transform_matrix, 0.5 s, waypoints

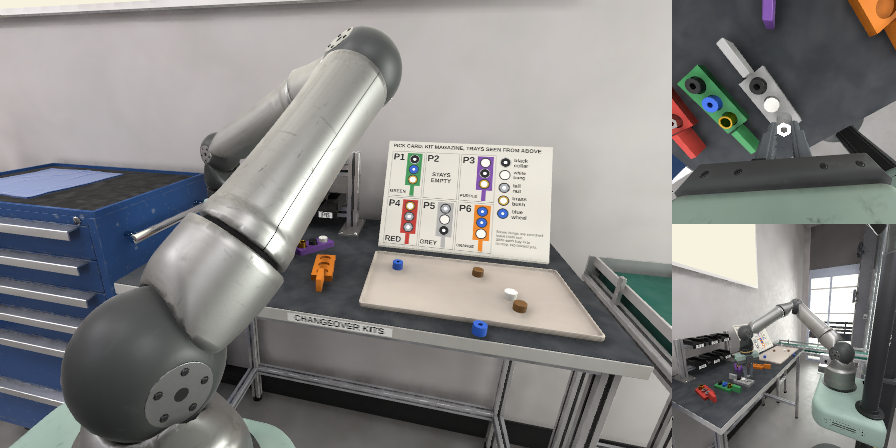R 472 184 55, 0 0 -100, -49 -87 0, 18. Base. Camera -149 -199 385, 91 22 -35, 24 -97 1
matrix: 0.871 -0.491 -0.001 0.472 -0.491 -0.871 -0.002 0.184 0.000 0.003 -1.000 0.055; gripper: 0.018
base: 0.000 0.000 0.000

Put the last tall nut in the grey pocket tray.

matrix: 0.871 -0.491 -0.002 0.472 -0.491 -0.871 -0.002 0.183 0.000 0.003 -1.000 0.029; gripper: 0.000
